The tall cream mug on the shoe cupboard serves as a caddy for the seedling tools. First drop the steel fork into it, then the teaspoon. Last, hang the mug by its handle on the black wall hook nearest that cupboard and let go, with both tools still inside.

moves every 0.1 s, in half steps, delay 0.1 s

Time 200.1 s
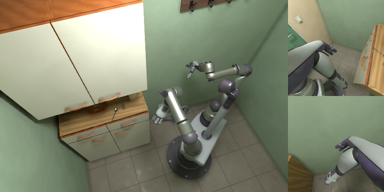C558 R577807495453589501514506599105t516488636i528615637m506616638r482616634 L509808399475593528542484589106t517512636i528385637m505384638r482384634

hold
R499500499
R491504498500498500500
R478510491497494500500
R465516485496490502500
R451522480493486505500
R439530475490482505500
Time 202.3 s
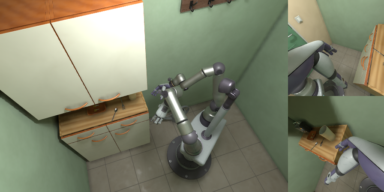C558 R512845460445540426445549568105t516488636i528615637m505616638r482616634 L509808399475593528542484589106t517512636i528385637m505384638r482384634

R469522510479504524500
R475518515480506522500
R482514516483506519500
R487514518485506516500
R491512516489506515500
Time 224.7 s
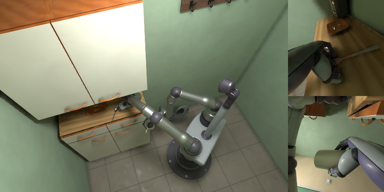C558 R498868404498442418401513493064t517513637i526594638m505593638r485587634 L436882454494596526592495539016t517475614i526422614m506463599r489470588

Lt500496499i500505500
Lt500495500i500505501
hold
Li500504501
Lt500498500i500499500
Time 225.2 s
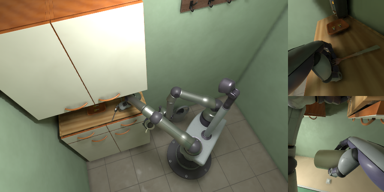C558 R498868404498442418401513493064t517513637i526594638m505593638r485587634 L436882454494596526592496539006t517469613i525430614m506463599r489470588

Lt500498500i500499500
Lt500497500
Lt500497500
Lt500496500
hold
Lt500501500i500501500
Lt500500499i500503499m500501497r500500497
Lm500502495r500502495
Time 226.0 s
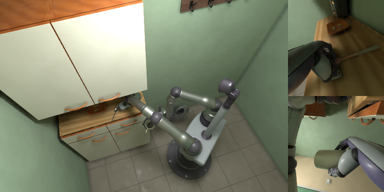C558 R498868404498442418401513493064t517513637i526594638m505593638r485587634 L436882454494596526592496539001t518464613i525430614m505463599r489470588

Lt500498499i500503499m500502495
Lm500502495r500501495
Lm500502495r500501495
Lm500502495r500501495
L503502497m500502495r500501495
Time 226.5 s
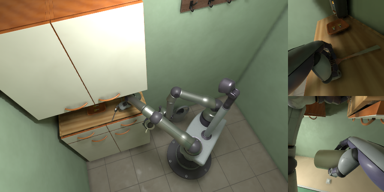C558 R498868404498442418401513493064t517513637i526594638m506593638r485587634 L436882454494596526592496539000t518465613i525431613m505467591r489472580

L502500491499500499500m500501495r500501495
L505500483497500500500m500501495r500500496
L506500476496500499500m500500496r500499497
L508500467496500499500t500499500i500501500m500500499r500499499
L511500458496500499500m500499502r500499502
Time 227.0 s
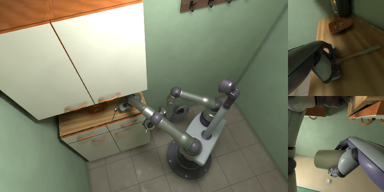C558 R498868404498442418401513493064t517513637i526594638m505593638r485587634 L437882450494597524592496539000t517465613i525431613m506468584r489472574

L513500453494500497500m500499503
L513500453491500498500m500499503r500500503
L511502456491500498500t500498499r500500502
L508504464494500497500m500500502r500500502
L507506474496500499500
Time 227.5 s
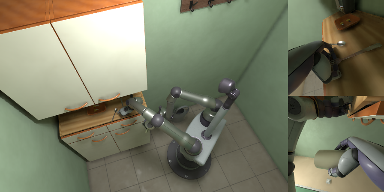C558 R498868404498442418401513493064t517513637i526594638m506593638r485587634 L441882438495598518592497539000t517465613i525432613m506467587r489472577

L506506481496500499500
L504506487
Li500502500m500500499r500500499
L501506499499500499500m500500498r500500498
L500506500t500497499m500500497r500500497
Li500503499m500501496r500500497
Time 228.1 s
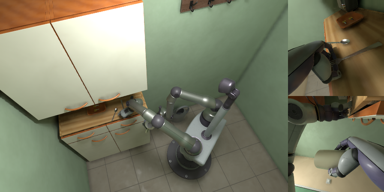C558 R498868404498442418401513493064t517513637i526594638m505593638r485587634 L442882434496599516592498539000t517465613i525432613m506467587r489471577

L500504497r500500497
L502502491499500499500m500501497r500500497
L505500483496500499500m500500498
L507500474493500499500
L508500467491498498500i500502500
L510500466490498496500t500498499i500501500m500500502r500500502
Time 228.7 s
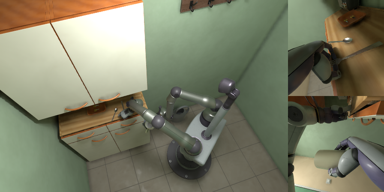C558 R498868404498442418401513493064t517513637i526594638m506593638r485587634 L443882430497599513592498539000t517465613i525432613m506468582r489471573

L507500471487498496500m500499504r500500503
L505500480489498498500m500499505r500500504
L502502489491500498500r500500503
hold
hold
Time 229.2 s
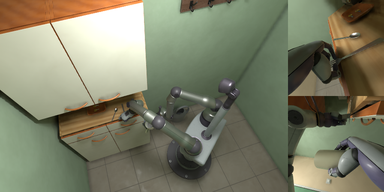C558 R498868404498442418401513493064t517513637i526594638m505593638r485587634 L444882423499600503592500540000t517465613i525432614m505467587r489472576

hold
Li500501500m500500501r500500501
Lt500502500i500499500m500499504r500499504
Lt500506501i500496500m500498508r500499508
Lt500508503i500493501m500497509r500498509
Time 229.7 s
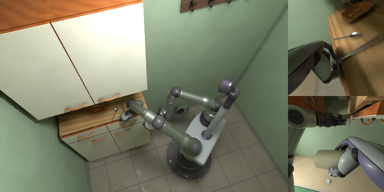C558 R498868404498442418401513493064t517513637i526594638m505593638r485587634 L444882423499600503592500540000t517464612i525433613m505467588r489471578

Lt500507503m500497508r500498507
Lt500504500r500499504
hold
hold
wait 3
L500506500
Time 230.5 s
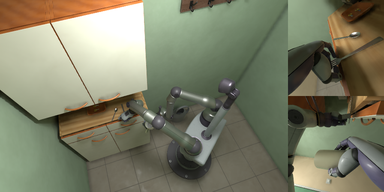C558 R498868404498442418401513493064t517513637i526594638m506593638r485587634 L444882423499600503592500540011t517472613i525426614m506463599r489469588

L500514500
L500512500
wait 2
Lt500498500i500503500
Rt503521497i500487499m499493500r499499499 Lt500495500i499505500
hold
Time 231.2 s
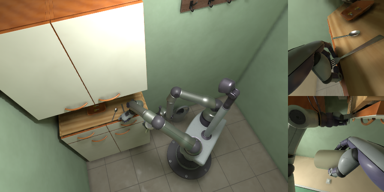C558 R498868404498442418401513493064t517513637i526594638m506593638r485587634 L444884423499600503592500540010t517472613i525427614m505463599r489469588

Lt500496500i499505500
Ri500487499r500498500 Lt500502500i500501500
Lt501498498i500504497m500501497r500500498
Lt501493497i499508495m500502495r500502495
Lt501489496i499510493m500502495
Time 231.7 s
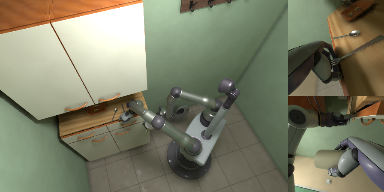C558 R498868404498442418401513493064t517513637i526594638m505593638r485587633 L444884423499600503592500540005t517469613i525431614m505463598r489469588

Lm500502495r500501495
Lt501489496i499510494m500502495r500501495
Lt502489496i499510495m500502495r500501495
Lm500502495r500501495
Lm500501495r500501495
